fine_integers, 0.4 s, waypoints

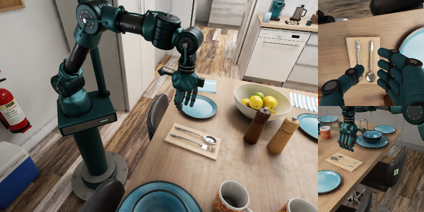R 522 407 153, 0 0 -100, -62 79 0, 24, tips 0 -23 144, 35 20 147, 12 20 146, -12 20 146, -35 20 146. Camera 978 76 583, -70 35 -62, 43 90 2
52154,40652,15314,-10294,29675,14,2414,0,-2253,14411,3455,1986,14686,1151,2010,14626,-1152,1952,14626,-3455,1952,14634

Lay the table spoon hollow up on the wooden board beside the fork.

done
